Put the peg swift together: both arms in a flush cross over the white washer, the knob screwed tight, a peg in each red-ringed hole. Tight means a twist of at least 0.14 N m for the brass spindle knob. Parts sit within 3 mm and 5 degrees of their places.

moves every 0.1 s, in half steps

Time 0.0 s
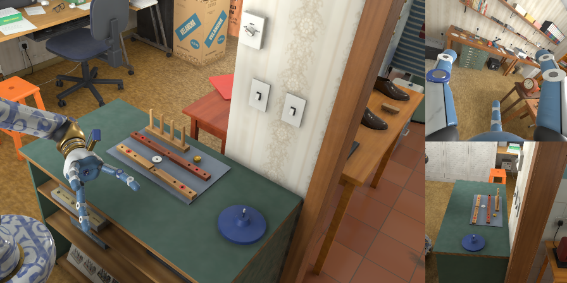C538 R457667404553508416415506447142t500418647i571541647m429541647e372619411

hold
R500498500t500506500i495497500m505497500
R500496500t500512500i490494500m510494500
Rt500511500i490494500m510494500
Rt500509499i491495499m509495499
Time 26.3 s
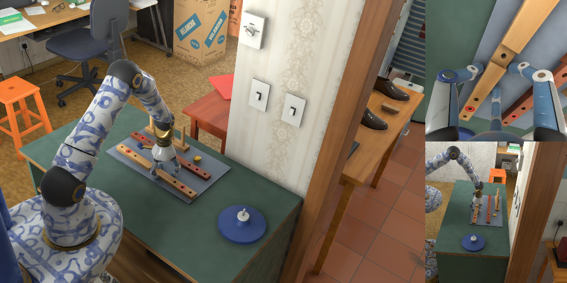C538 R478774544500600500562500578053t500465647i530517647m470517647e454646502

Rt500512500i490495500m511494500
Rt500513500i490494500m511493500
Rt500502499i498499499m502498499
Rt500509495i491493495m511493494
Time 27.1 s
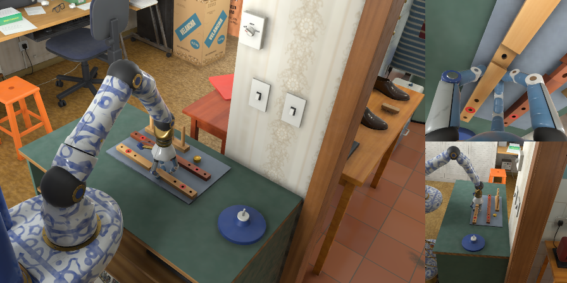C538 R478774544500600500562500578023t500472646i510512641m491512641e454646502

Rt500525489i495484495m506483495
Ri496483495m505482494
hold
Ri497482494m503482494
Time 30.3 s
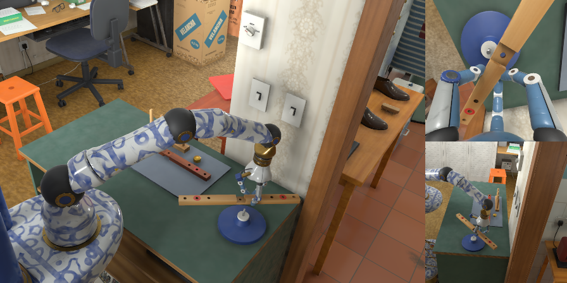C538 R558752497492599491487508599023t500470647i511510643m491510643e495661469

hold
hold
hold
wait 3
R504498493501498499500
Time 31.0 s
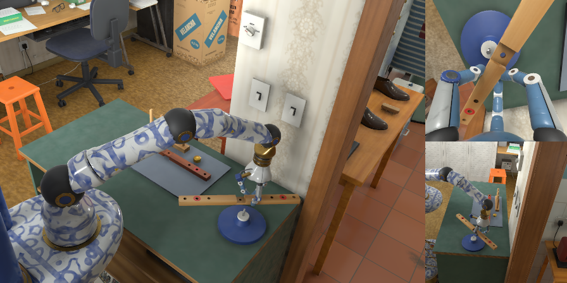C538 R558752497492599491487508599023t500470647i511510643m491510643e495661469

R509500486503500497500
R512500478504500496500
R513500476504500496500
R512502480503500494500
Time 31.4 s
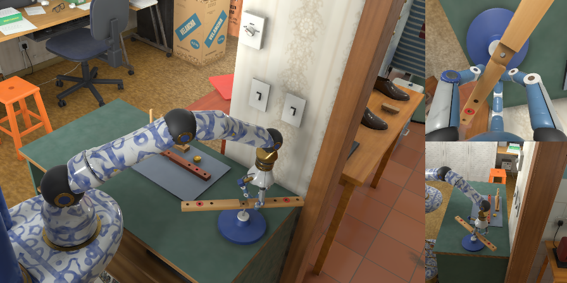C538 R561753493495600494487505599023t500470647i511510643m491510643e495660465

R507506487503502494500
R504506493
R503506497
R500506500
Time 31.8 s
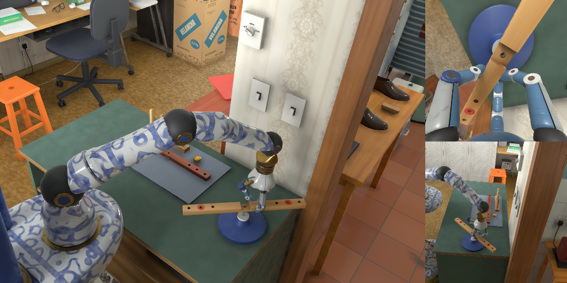C538 R562754491497600495487505599023t500470647i511510643m491510643e496659464

R500506500
R499504499
R500506500
R500506500
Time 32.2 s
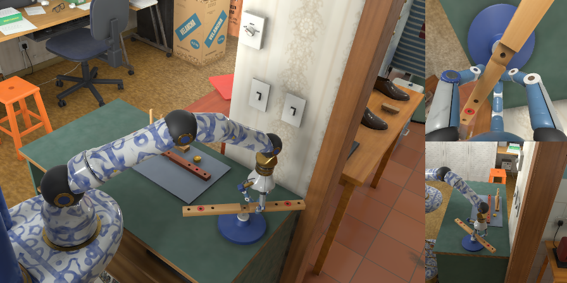C538 R562756491497600495487505599023t500470647i511510643m491510643e496660464

R500506500
hold
hold
R500500500
hold
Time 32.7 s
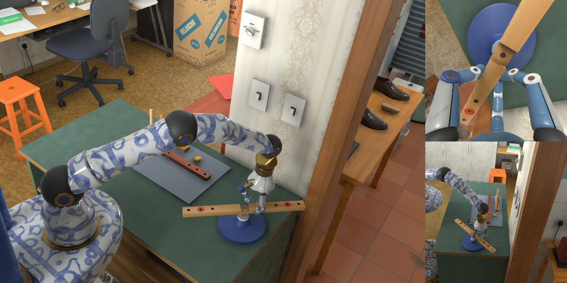C538 R562757491497600495487505599023t500470647i511510643m491510643e496660464

hold
hold
R499500501
R497504500
R499506499
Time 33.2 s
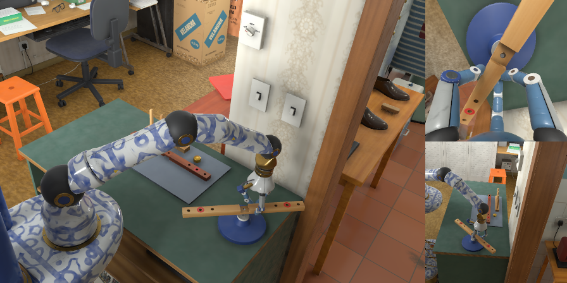C538 R562758491497600495487505599023t500470647i511510643m491510643e496660464

R502506496499500499500
Ri502482495m497481496
R500500500
R500500503
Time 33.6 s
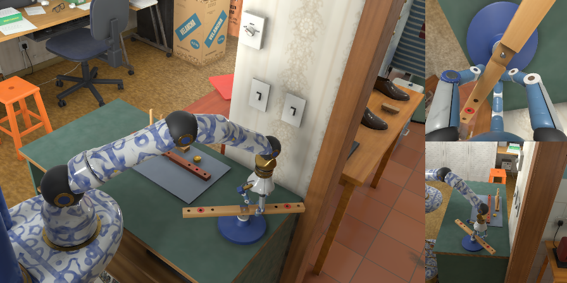C538 R562758491498600494487505599023t500470647i511510643m490510643e496661465

R498500504
R497500503
R496500498
R497502497
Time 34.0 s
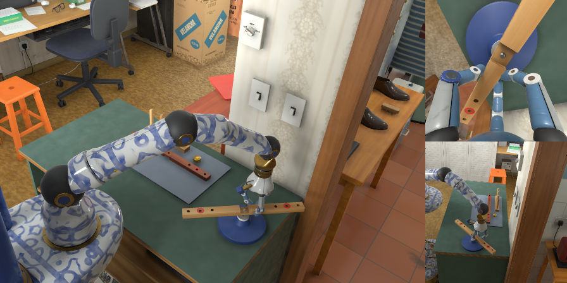C538 R562759491498600494487505599023t500470647i511510643m490510643e496661465

R500504497
R501508499
R500510500
R500508500
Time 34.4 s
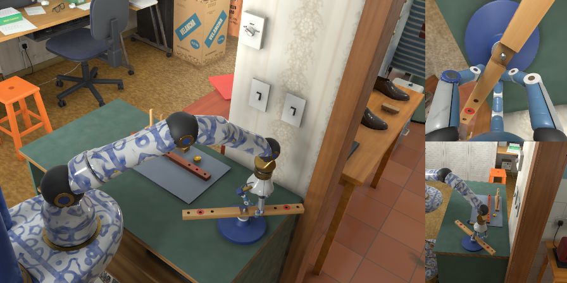C538 R562761491498600494487505599023t500470647i511510643m490510643e497662465

R500508500
R500508500
R500508500
R500506500
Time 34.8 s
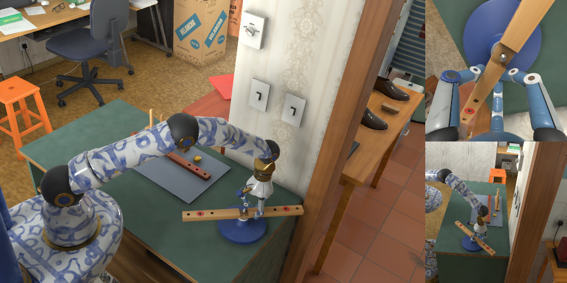C538 R562762491498600494487505599023t500470647i511510643m490510643e497663465

hold
hold
hold
Rt500516494i500492498m499491498
Rt500499500i499500500m501500500
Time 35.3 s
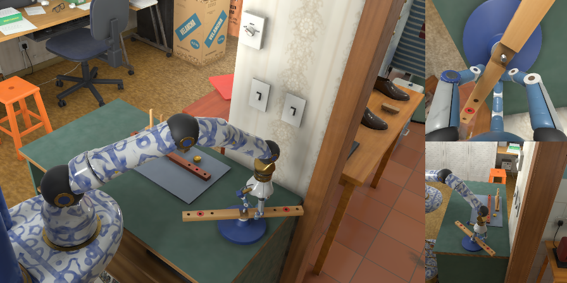C538 R562763491498600494487505599023t500470647i511510643m491510643e497663465

Ri501500500m499500500
Rt500499500i502501500m498501500
Rt500499499i503501500m497501500
Rt500498499i504501500m496501500
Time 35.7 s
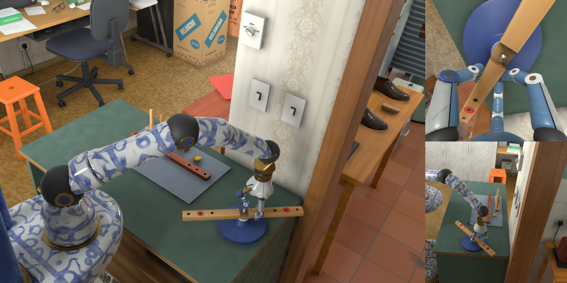C538 R562763491498600494487505599028t500467647i512512643m489512643e497663465

hold
Rt500499500
Rt500501500i505502501m495502501
Rt500502501i508503503m491503503
Rt500503500i509502503m490503503
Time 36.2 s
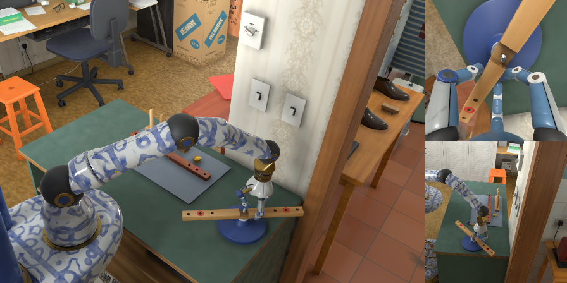C538 R562763491498600494487505599035t500467646i518514644m483514644e497663465

Rt500503500m492502502
Ri504501501
hold
R500496500t500497500i505503501m495502501
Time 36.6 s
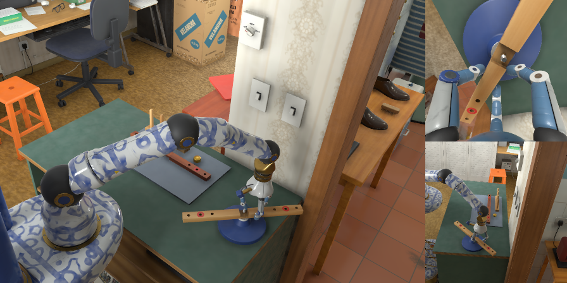C538 R562763491498600494487505599043t500469646i524515646m476516646e497663465

R500484500i505502501
R499468499500498500500t500497500
R496448501501492499500m497501500
R491434508503484497500m498500500
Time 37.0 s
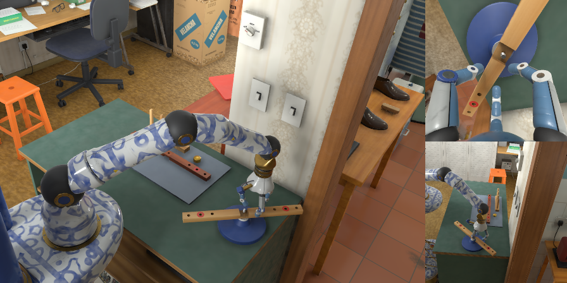C538 R562757491499600495485505599051t500466646i529517647m471517647e496659464

R478438518506474494500
R467450529507468490500
R457466539510466488500
R452476543510466485500
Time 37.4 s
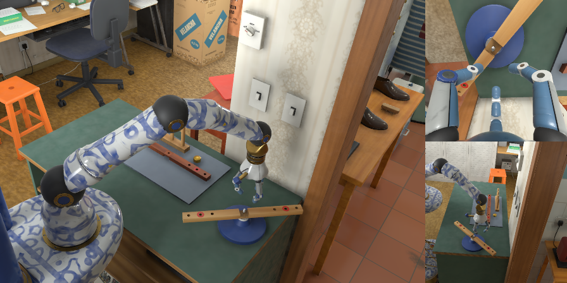C538 R556746497506600500465502594052t500466646i529517647m470517647e489646462

R451484541509466483500
R451490541509466483500
R451494544509468483500
R452496543506468483500
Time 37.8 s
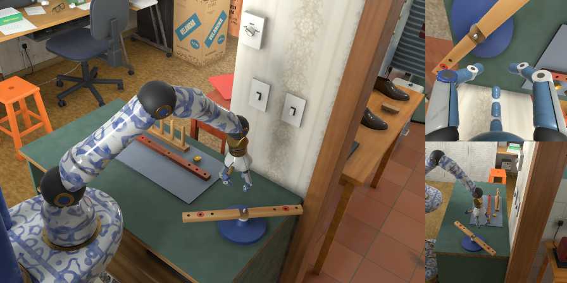C538 R546744506517598509443502582052t500466646i529517647m470517647e480637461

R449498545505466482500
R447500545503466483500
R447502545502466487500
R447502548500464489500
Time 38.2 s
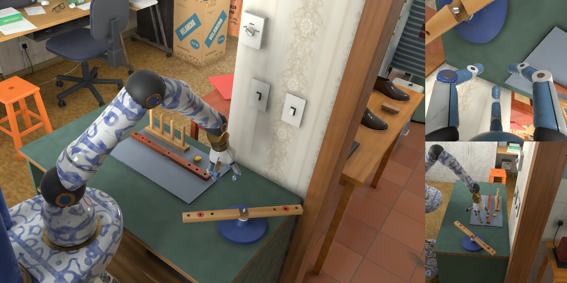C538 R536744516525595517425508566052t500466646i529517647m470517647e474631463

R446504551497462491500
R445504552494462494500
R445504552494462497500
R444504551494464497500
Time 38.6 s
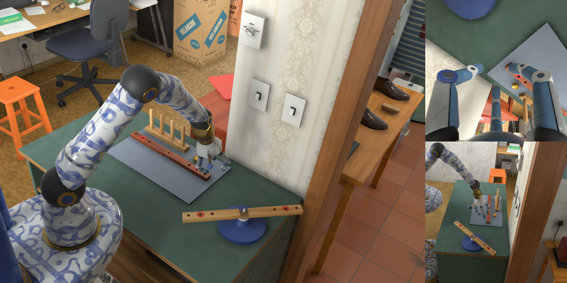C538 R524744527525595521411514543052t500466646i529517647m470517647e471630467

R444504551496464496500
R445506552494462494500
R445506552494462494500
R445504552496462496500
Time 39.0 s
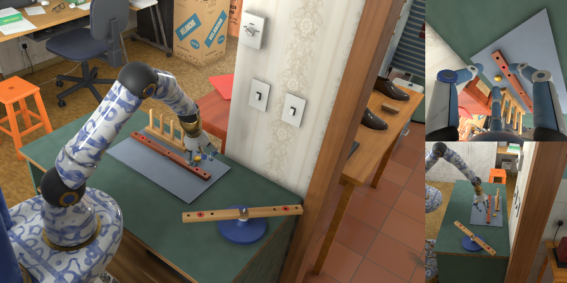C538 R512746539522595524403519517052t500466646i529517647m470517647e468631472

R445504552496462496500
R445504552496462496500
R444506554494462494500
R444506551494462494500
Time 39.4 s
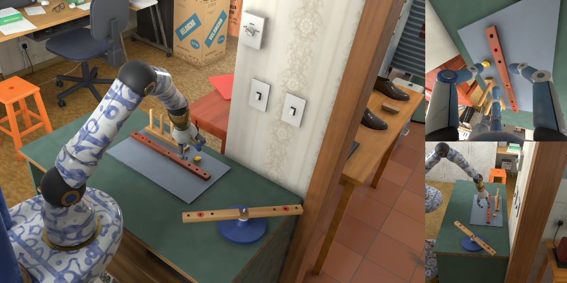C538 R502746548519595526403522492052t500466646i529517647m470517647e467633477

R448506550492464497500
R448504550487464501500
R451506550483466502500
R451508550480466502500
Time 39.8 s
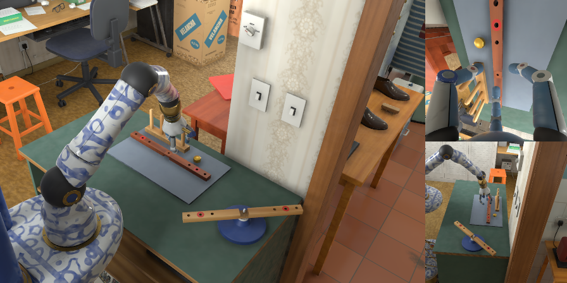C538 R489748560513597521410521462052t500466646i529517647m470517647e468638484

R454512547482468504500
R454514544483468505500
R455516543481466507500
R457518544481468507500
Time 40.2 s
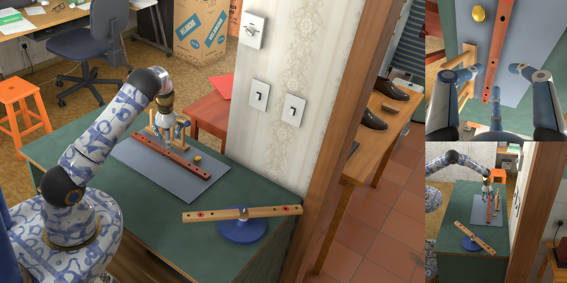C538 R480751569506599509421511440052t500466646i529517647m470517647e469648493

R459522541486470505500
R464526537489472505500
R470526529491474505500
R477528522496478504500
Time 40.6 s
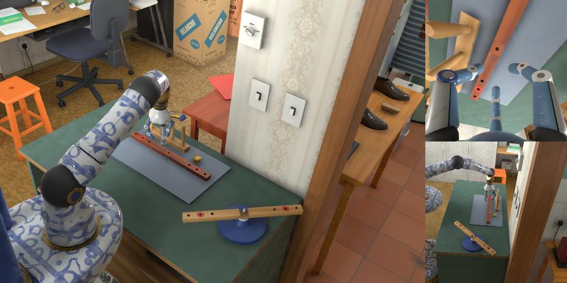C538 R472755576502600501433502425052t500466646i529517647m470517647e467659503

R483532517
R488532511501494501500
R494524506
R499514501
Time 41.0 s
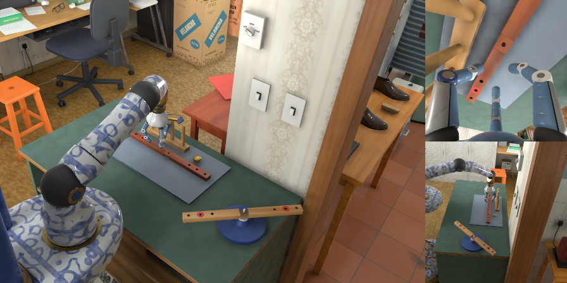C538 R469762579500600500440500420052t500466646i529517647m470517647e467665506

R500506500
R500502500
hold
hold
hold
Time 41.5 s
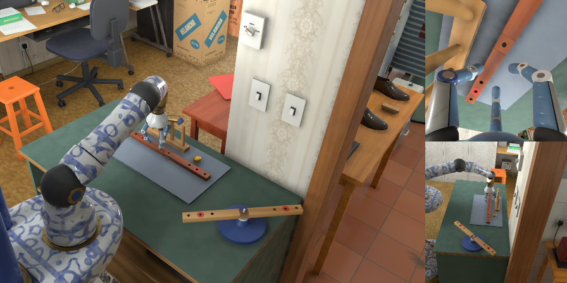C538 R469763580500600500440500420052t500466646i529517647m470517647e467665506

R500508500
R500518503
R500530503
R500538503
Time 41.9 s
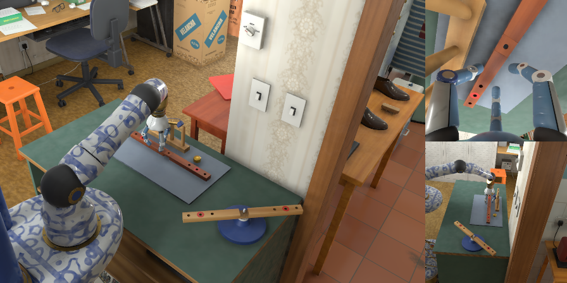C538 R469768580500600500440500420052t500466646i529517647m470517647e467667507

R501536501
R501530501500500500500
R500522500
R500512500
